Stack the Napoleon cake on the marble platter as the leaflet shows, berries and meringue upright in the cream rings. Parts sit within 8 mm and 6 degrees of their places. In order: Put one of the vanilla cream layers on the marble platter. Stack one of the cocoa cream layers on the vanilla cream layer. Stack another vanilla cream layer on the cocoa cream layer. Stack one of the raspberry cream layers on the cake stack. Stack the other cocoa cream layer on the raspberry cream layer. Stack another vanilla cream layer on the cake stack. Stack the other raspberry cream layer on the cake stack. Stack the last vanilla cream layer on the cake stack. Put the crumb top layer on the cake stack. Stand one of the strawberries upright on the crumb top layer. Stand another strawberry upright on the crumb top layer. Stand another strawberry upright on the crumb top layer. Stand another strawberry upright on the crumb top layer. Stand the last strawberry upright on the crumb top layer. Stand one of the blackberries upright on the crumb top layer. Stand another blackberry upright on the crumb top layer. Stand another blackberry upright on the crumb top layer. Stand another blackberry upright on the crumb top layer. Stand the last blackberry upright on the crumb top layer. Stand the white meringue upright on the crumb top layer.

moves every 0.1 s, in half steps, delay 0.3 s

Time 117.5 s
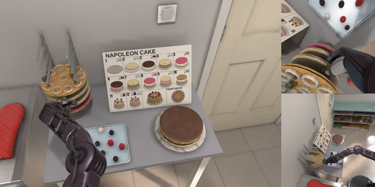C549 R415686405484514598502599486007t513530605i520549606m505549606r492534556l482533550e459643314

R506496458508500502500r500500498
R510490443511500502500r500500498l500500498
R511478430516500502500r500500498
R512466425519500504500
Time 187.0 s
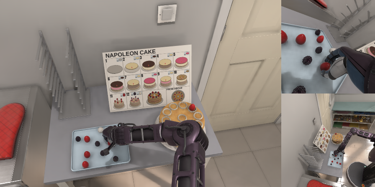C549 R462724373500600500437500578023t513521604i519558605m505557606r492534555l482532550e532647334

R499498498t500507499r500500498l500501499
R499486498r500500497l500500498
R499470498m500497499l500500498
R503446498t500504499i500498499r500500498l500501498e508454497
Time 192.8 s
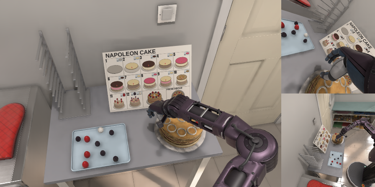C549 R505691381500600500440500580035t513516604i520564605m506563605r492534555l482533550e561625318

R386528494501504502500e416510544
R389528495501504502500e413514539
R386528492501504502500
R389528492502504499500e416538529
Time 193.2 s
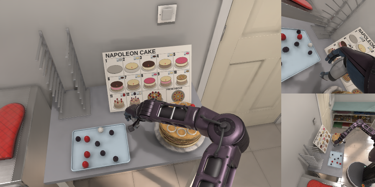C549 R482696380500600499442501582035t513516604i520564605m506563605r492534555l482533550e544626328

R387526493502504499500e416548525
R387528493500504500500e407546519
R391530491501504502500e401536511
R406534493503504501500e414544504
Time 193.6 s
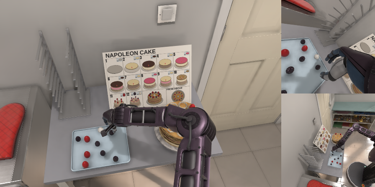C549 R461701379500600500444500583035t513516604i520564605m506563605r492534555l482533550e530630333

R427540496e438560501
R457540497500502500500
R484532498e492554498
R497518499e506534498
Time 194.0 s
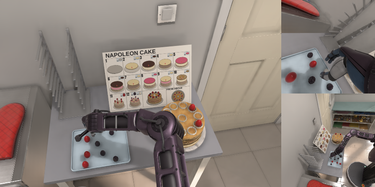C549 R440708378500600500446500584035t513516604i520564605m506563605r492534555l482533550e511639336

hold
R502500499
hold
hold
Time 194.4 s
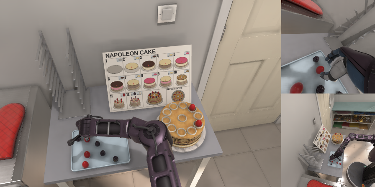C549 R434715378500600499447501585035t513516604i520564605m506563605r492534555l482533550e507649336

hold
hold
R501500497
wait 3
R502508499
R502518499e502522499
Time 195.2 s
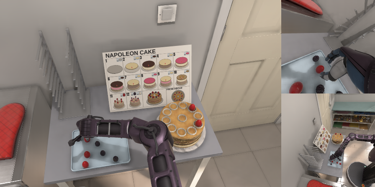C549 R434715378500600500447500585035t513516604i520564605m506563605r492534555l482533550e507649336

R502530499e507542496
R499534498e501550494
R499532498e503540493
R499526498e501530494
hold
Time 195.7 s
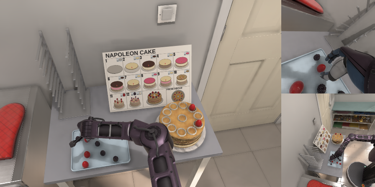C549 R435718378500600500447500585035t513516604i520564605m506563605r492534555l482533550e508654335

hold
R499500498
Rt500505500i500495500m500496500
hold
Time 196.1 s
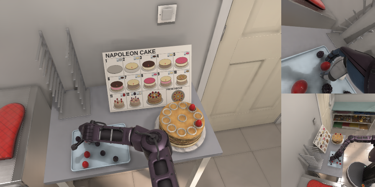C549 R435724378500600499447501585035t513516604i520564605m506563605r492534555l482533550e508660334

Rt500505500i500495500m500496500
Rt500504500i500495500m500496500
Rt500504500m500496500
Rt500499500i500501500m500496500
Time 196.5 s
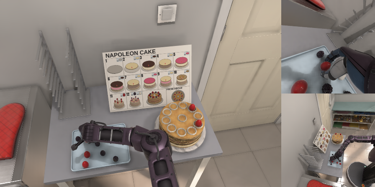C549 R435724378500600500447500585027t513520604i520559605m506560605r492534555l482533550e508660334

Ri500501500m500495500
Rt500505499i499497500m500499500r500500499
R499492498t500508499r500500498l500500498
R499480498i500496499r500500497
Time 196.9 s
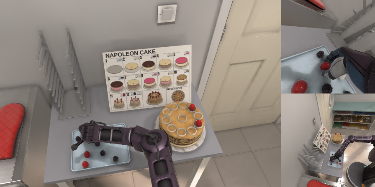C549 R435724378500600500447500585024t513520605i520558605m506556605r492534555l482533550e508660334

R502460499t500506499m499498499l500500498
R507438500t501505499r500500498l500500498
R525432505
R552444513m500498499r499501499l500501499
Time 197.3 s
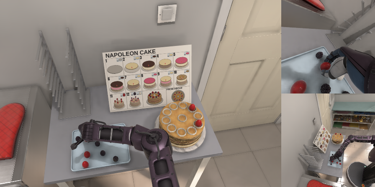C549 R435721378500600500447500585022t512522605i520557606m506557606r492534553l482533548e508659335

R578458523
R595468528e580472497
R602470531e585474491
R604472529e583476488
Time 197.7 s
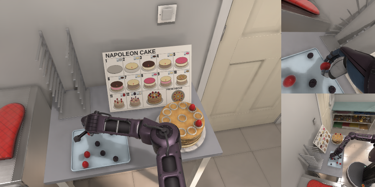C549 R442709380500600500447500585021t513522605i520556605m505556605r492534551l482534547e515652336

R604474529500500500500e580480483
R605470531
R602470531
R604474529
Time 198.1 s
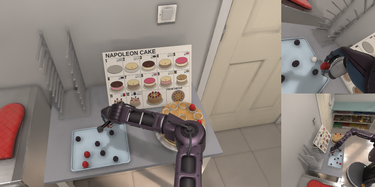C549 R464704386500600500447500585021t513522605i520556605m505556605r491535551l482534547e532648334

R602474531
R605474531
R605476531e542492477
R608480532
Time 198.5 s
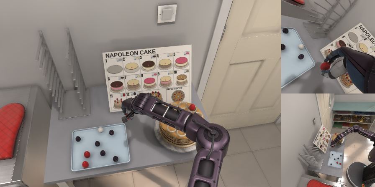C549 R485698393500600500447500585021t513522605i520556605m505556605r491535551l482534547e546645329

R606486533
R605492531
R602496531
R595500528
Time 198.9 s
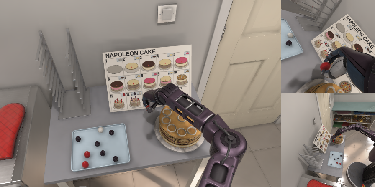C549 R508694399500600500447500585021t513522605i520556605m505556605r491535551l482534547e556644325

R577504521
R550506514
R524506508
R508502502
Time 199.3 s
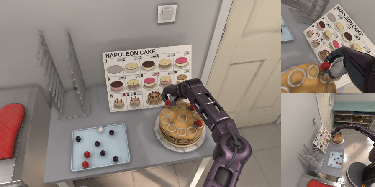C549 R530694406499600500447500585021t513522605i520556605m505556605r491535551l482534547e559647323

hold
hold
hold
hold
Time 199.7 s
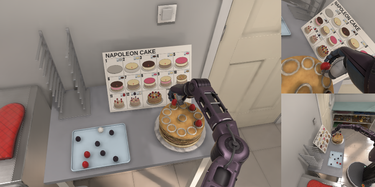C549 R534695407500600500447500585021t513522605i520556605m505556605r491535551l482534547e558648323

hold
R496498498
hold
R496498498
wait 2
R498504497
R498512497
R498520497
R496520498
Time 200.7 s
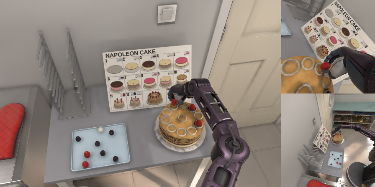C549 R533694407500600500447500585021t513522605i520556605m505556605r491535551l482534547e558648323

R496518498
R499512498t500504499i499497500m500499500
R499506498t500501500i500499500
Rt500499500i500501500m500501500
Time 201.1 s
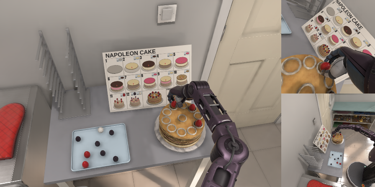C549 R533698407500600500447500585021t513522605i520556605m505556605r491535551l482534547e558650323

Rt500497500i500503500m500503500
Rt500496500i500504500m500504500
hold
Rr500500502l500500501
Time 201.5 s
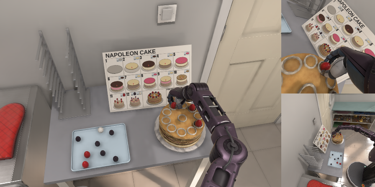C549 R533700407500600500447500585023t513521605i520557606m505557605r491535551l482534547e558651323

hold
R498496497l500500501
R498486497r500500502l500500501
R498472497e504478499
R492456496l500500501
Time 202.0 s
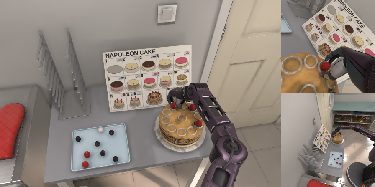C549 R533700407500600500447500585030t512518605i520561606m505561605r491535553l482534547e558651323

R484448491t500498500i499502500m500503500r500499501
R461460481
R437478467
R415494456
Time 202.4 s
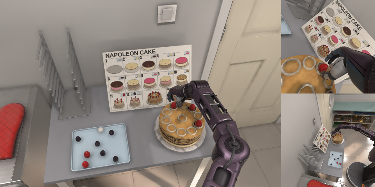C549 R533695407500600500447500585031t512517605i520561606m505561605r491535555l481534548e558648323

R405498451
R398502448
R398508448e488488508
R398512448e480486513
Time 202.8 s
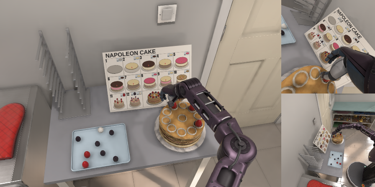C549 R522690401500600500447500585035t512516605i520563606m505563605r491534555l481534549e561644321

R401516448
R400520447
R401524448
R402526450
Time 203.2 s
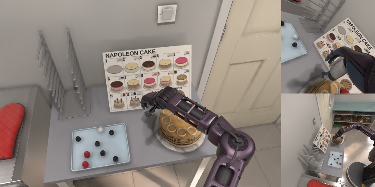C549 R498692390500600500447500585035t512516605i520563606m505563605r491534555l481534549e557641323

R401528448
R402526450e443512526
R402526450e434512527
R402526450
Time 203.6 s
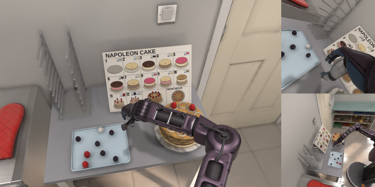C549 R481696381500600500447500585035t512516605i520563606m505563605r491534555l481534549e551643327

R401526448
R401526448
R405528451e415520513
R419534458
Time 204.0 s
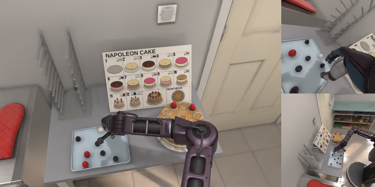C549 R458703370500600500447500585035t512516605i520563606m505563605r491534555l481534549e533647334

R437540467
R465538480
R484532491
R498518497
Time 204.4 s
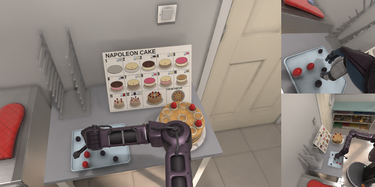C549 R442708362500600500447500585035t512516605i520563606m505563605r491534555l481534549e521651336

hold
hold
hold
hold
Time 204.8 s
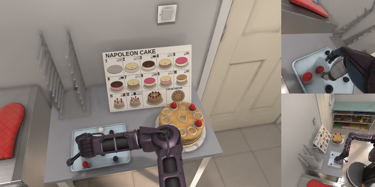C549 R437715359500600500447500585035t512516605i520563606m505563605r491534555l481534549e516656336

hold
R500500500
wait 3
R502508499
R502518499
R502530499
R501536497
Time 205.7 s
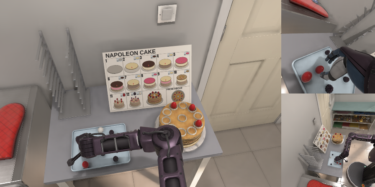C549 R437715359500600500447500585035t512516605i520563606m505563605r491534555l481534549e516656335

R499532498
R499524498
R499514498
hold
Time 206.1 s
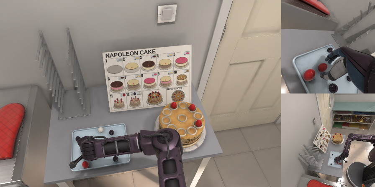C549 R438722359500600500447500585035t512516605i520563606m505563605r491534555l481534549e516661335

hold
Rt500507500i500494500m500495500l501499501
hold
Rt500506500i500494500m500495500
Rt500506500i500494500m500495500
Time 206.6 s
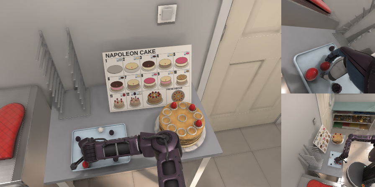C549 R438724359500600500447500585035t512516605i520563606m505563605r491534555l481534549e516662334

Rt500500499i500499499m500495500
Rm500495500
Rt501505499i500496499m500500499
Rt501510498i500494499m500500499r500500499l500500499
